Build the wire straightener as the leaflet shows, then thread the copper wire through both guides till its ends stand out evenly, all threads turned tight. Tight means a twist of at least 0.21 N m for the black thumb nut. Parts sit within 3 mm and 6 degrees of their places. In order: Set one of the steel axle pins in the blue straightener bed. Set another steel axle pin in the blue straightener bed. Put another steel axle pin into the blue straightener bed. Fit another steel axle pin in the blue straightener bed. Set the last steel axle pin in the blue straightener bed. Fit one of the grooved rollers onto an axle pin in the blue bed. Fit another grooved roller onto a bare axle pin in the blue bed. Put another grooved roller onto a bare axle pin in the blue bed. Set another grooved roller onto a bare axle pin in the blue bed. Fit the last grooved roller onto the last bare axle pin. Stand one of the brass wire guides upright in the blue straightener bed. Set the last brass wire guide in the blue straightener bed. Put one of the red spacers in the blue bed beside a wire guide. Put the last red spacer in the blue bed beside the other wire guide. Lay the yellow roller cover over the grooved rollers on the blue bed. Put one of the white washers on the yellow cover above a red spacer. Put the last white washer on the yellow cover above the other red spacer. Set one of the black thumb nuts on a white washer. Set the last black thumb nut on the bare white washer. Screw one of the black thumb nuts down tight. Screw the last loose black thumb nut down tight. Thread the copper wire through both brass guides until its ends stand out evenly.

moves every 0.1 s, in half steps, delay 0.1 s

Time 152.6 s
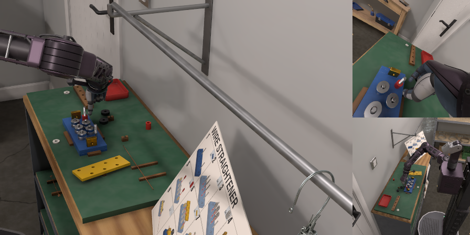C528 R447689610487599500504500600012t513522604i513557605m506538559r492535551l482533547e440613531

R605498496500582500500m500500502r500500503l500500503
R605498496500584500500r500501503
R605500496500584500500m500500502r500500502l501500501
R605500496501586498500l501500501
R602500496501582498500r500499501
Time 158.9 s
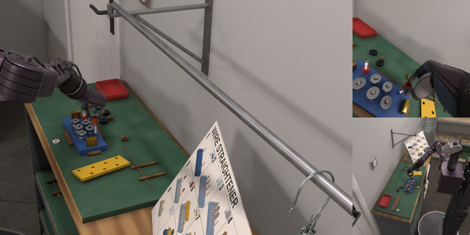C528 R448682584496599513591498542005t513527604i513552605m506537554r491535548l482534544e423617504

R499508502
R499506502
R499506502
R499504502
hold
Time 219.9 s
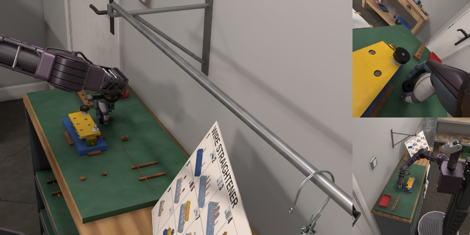C528 R449702617500600500458500591036t513515604i520564606m505564605r491534556l482533550e441628542

R499500502t500505500i500494500m500494500
hold
Ri500494500
Rt500504500i500494500m500494500
Rt500504500i500494500m500494500
Rt500499500i500498500m500494500
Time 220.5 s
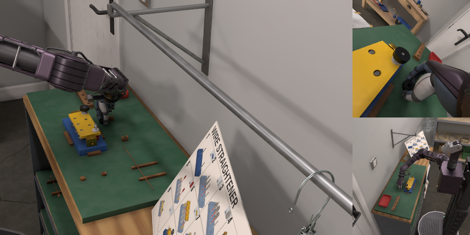C528 R449702617500600500458500591024t513519605i520556606m505556606r491534556l482533550e441628543

Rt500504499i500498499m500499499
Rt500510498i500496498m500498498r500500498l500500499
Rt501515496i499495498m500497497l501500498
R497498500t501513497m500495498r500500497
R497482500i499494499m499494498l501500498e504484498
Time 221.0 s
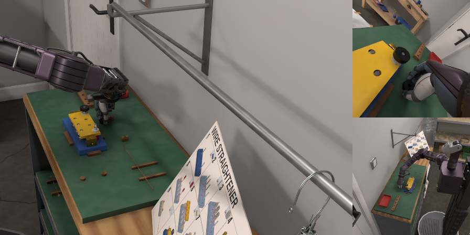C528 R449702617500600500458500591022t513521604i520555605m506556605r492534554l482533548e441628543

R498462499r500500498l501500498
R499432486500504500500r500500498
R496414468500510500500i499493498r500500498l500500498
R495412429500522500500
R494426397500532500500r500500498l500500498e461446384
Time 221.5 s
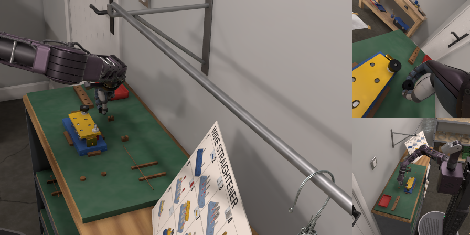C528 R450686611501600500464500593022t513521604i520555605m505556605r492533551l482533546e439618532

R493454377500536500500
R493480380500536500500
R494502407499528502500r500501498l500501499
R496512441499518502500
R497514473499510502500
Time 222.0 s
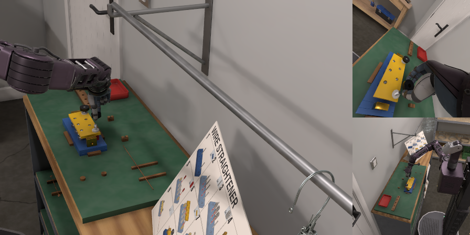C528 R449682584500600500491500600022t513521604i520555605m505556605r492534548l482534544e426614507

R499510492
hold
R499502502
hold
R499500502
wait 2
R497500503500498500500
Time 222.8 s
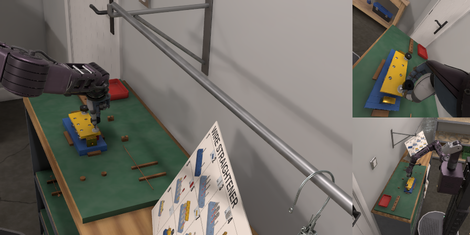C528 R449683584500600500492500600022t513521604i520555605m505556605r492534548l482534544e425614506

R496502502
R496506502
R497508500
R499508502
R499508502t500512497m501494498r500501499l500501499
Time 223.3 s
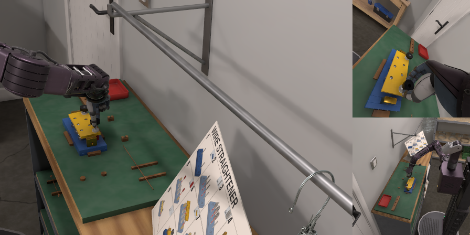C528 R448684584500600500491500600022t513521604i520555605m505556605r492534548l482534544e426615507

R499508502
R499506502
R497504503
hold
Rr499501499
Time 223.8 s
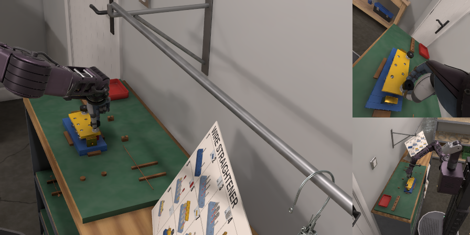C528 R448686584500600500491500600022t513521604i520555605m506556605r491536547l482535543e426615507

hold
hold
R497500500
R497504500
R499506502
R499506502
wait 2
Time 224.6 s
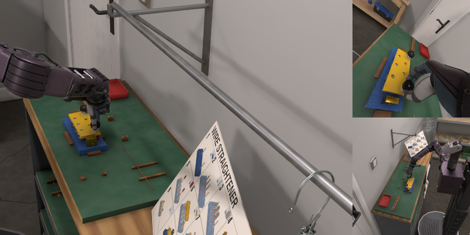C528 R448687584500600500491500600022t512521604i520555605m506556605r491536547l482535543e426615507

hold
R499500502t501509499i499495499m500495499
R499502502t500503500i500498500m500498500
Rt500499500i500501500m500501500
R498502499500494500500
R498502499498458499500t500498500i500502500m500502500
R501500498498420499500t500496500i500504500m500504500
R502498501500398500500t500498500e541508560
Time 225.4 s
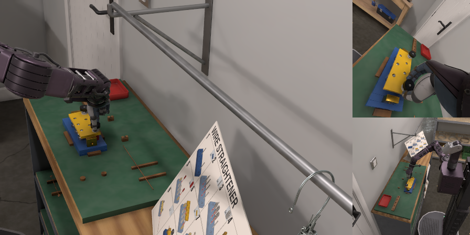C528 R448688584501600499473501596026t512519604i520557606m506558606r491536547l482535543e429617511

R499498502502392501500
R497498503500392500500i500503500m500502500r500499501l500500501
R496500502500392500500e541500584
R499500502498390499500r500499505l500498504e542476595
R499498502498392499500l500499503e538454599
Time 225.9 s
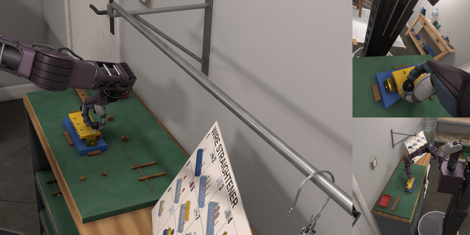C528 R448688584500600501407499536032t512517604i520562606m506562606r491535548l481535543e439616530

R500498500498394499500l501498505
R498498499498392499500e519430606
R498498499498392499500r500500502l501499503e510432604
R500498500498392499500e502446586
R498498499500392500500r500500502e497464564
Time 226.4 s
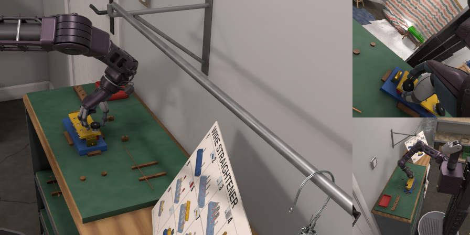C528 R448688584500600500415500447032t512517604i520562606m506562606r491535553l482533549e443602555

R498498499500398500500t500505500i500494499m499494499r500499502l500500501
R497498500500436500500
Rm500494500
R497500500t500502500i499500500m500500499
R497500500500504500500t500508498i499498500m500498499r500500499l501501498
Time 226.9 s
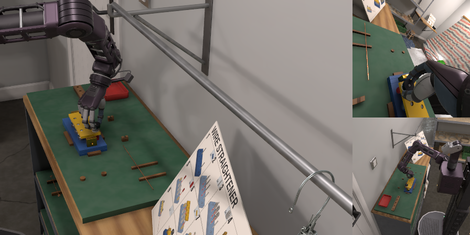C528 R449688584500600500457500410025t513519605i520557605m505557605r491534555l482532550e443599560

Rt501513497i499496499m500496498r500500497
R497500500500512500500
R496500499500548500500t501514496i499493498m500493498l501500498e502508486
R496500499500590500500r500500498
R497500500500614500500t501516496m499493498r500500498l500500498e502520454
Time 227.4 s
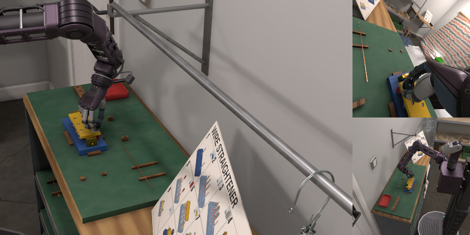C528 R449688584500600501439500421022t513521604i520556605m505556604r491534552l482533548e443601558

R496498502500622500500t501518495i499493499m499492498r500500498l500500498e499526431
R496498502500622500500i499492498r500500498e495532414
R496500502500620500500m500492497r500501498l500500498e487540396
R496500502500620500500r500501498e477540387
R497500503500620500500
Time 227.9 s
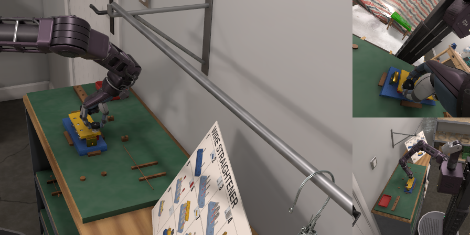C528 R449688584500600500401500513021t513522604i520555605m505556605r492534549l482533545e441608536

R497500503500620500500t501516495i499494498r500501498l500501499
R499500502498620499500
R499500502498620499500m500493498r500501499
R502500501500616497500
R502500501501600498500t502517495i499492498m500491497r500501499l500501499
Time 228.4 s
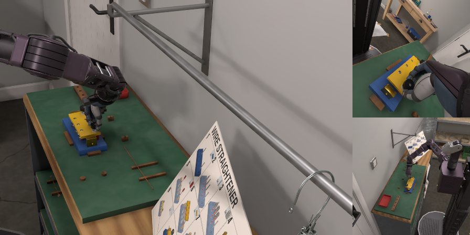C528 R448688583501600499470502595021t513522604i520556605m505557605r492535547l482534544e431608514

R500500503503582500500
R500500503502570501500
R499500502500570500500
R499500502499572502500
R500500500500576500500
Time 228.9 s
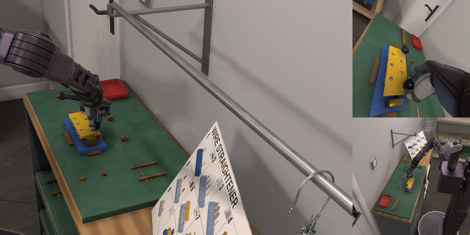C528 R448688584500600499527501596021t512522604i520555605m506557605r492536547l481535543e427607508

R500500500498580499500t503516496i499493498m499491497
R502500501498594499500
R503500500498608499500t503514496e511560520
R503500500500614497500
R501502498500608500500t502513497i499494499m500494498e540536564
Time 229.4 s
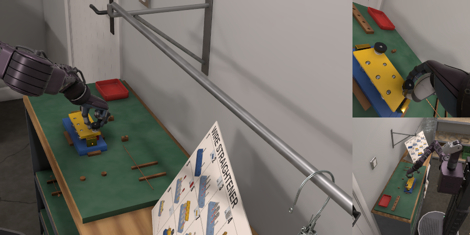C528 R448688584499600499587501548021t513522604i520556605m505556605r492536547l481535543e428620511

R500500500501572498500
R500500500498532499500e519496527
Ri499495498
Rt500512497m500495498
Rt500511497i499496498
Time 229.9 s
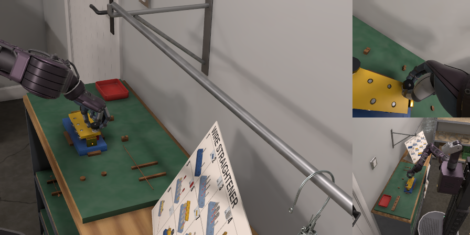C528 R449688584500600500600500508022t514521605i520555605m505556605r492536547l481535543e433621518

R498500499500498500500t500506499i499498500m500498500
R498500499500496500500t500501500i500500501m500499500
R498500499500474500500t500498500i500502500m500502500
R500500500500432500500t500496500i500503500m500504500
R497500500500398500500t500496500i500504500m500505500
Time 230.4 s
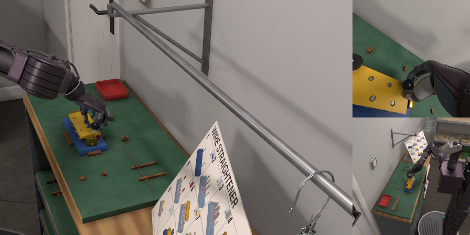C528 R449688584499600500596501528027t514518605i520558605m505558605r492536547l481535543e430619513

R497500500500384500500i500503500m500503500
R496498502500390500500t499499500i500502500r500500501l500500501e473468464
R500498503503410500500i500501500
R500496503503428500500
R500498503503436500500r500498505l501499503
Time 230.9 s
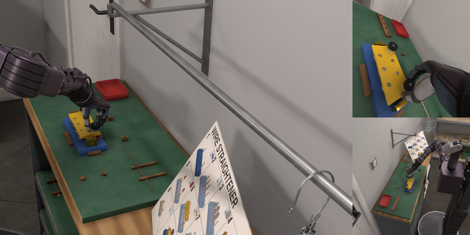C528 R448688583499600499543501590032t513516605i520561605m505561605r492536547l481535543e425613505

R500498503501438498500m500501500r500499503l501498505
R502498501500438500500r500499506e514494515
R499500502498436499500l500500502
R497500503500436500500r500499504l500500501
R496498502500422500500r500500502l500500501
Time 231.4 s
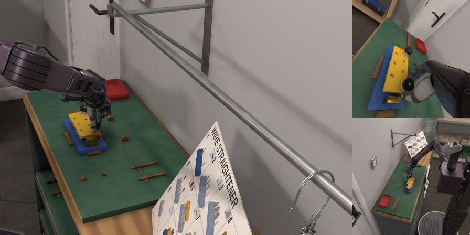C528 R449688583501600499485501599033t513516605i520561605m505562605r492534555l482534548e428612509

R496498502502400501500l501499502e527532542
R497498503502384501500
R497500503502378501500e545518579
R497500503500378500500
R496498502498378499500e544484599
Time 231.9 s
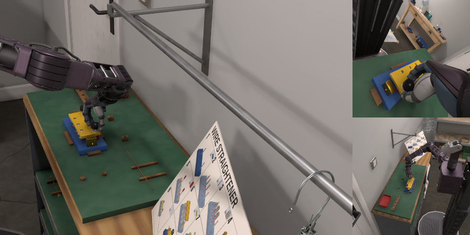C528 R449688584500600501414499551033t513516605i520561605m505562605r492534555l483533550e437617525

R497500500498380499500e539462605
R500498500500378497500
R501498498498380499500
R500498497498378499500e511430613
R500496497498380499500e501440594
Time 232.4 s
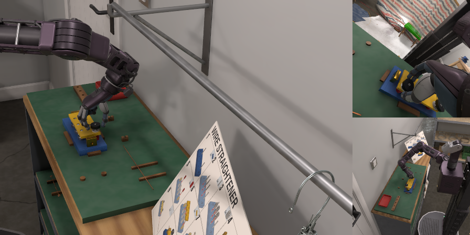C528 R448688584499600501413500451033t513516605i520561605m505562605r492534555l483533550e444605552

R498498499498380499500t499502500i500499500m500499500e496460565
R498498499498410499500t499506500i500495500m500495500
R498498499498454499500
R500498500501490498500t500505500i500495500m500495500
R500500500500502500500t500503499i500499500m500500499
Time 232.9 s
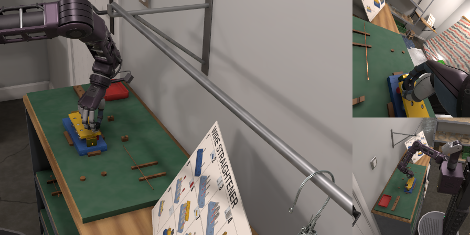C528 R449688584500600500457500410025t512520605i520557605m505558605r492534555l483533550e443599561

R497500500500532500500t501509498i499497499m500498499r500500499l500500499e501504493
R497500500500576500500t502514496i499495498m500496498r500500497l500500498
R497500500501608498500t502514496e502518454
R497500500500620500500t503515496i499493498m500495498l501500498
R496498499500622500500t503516495i499492498m500494498r500500498l501500498e497528421
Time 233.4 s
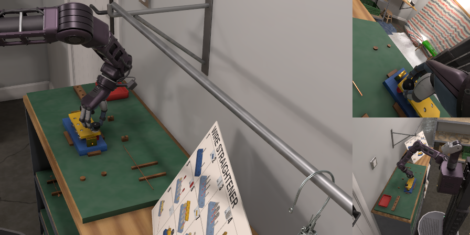C528 R449688584500600500407500462022t511522604i520557605m505557604r492534553l483533548e443602553

R497498500500622500500t504517495i499491498r500500498e490534401
R496500499500622500500t504518495i499490498m500492498r500500498l500500498e481544385
R494498500500622500500r500500498l500500498e470542382
R497498500500622500500r500500498
R497500500500622500500
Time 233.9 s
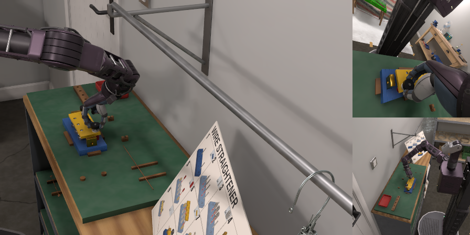C528 R449688584501600500415501552021t511522604i521556605m505556604r492534550l483533545e438611528

R497500500500622500500t504516496i498493498m500495499r500501498l500501499
R497500500501622498500t504514496i498494498m500496498
R497500500501610498500t504513497m500496499l500501499
R497500500503592500500t503511497r499501499l500501499
R496500502502576501500t503512497i499492498
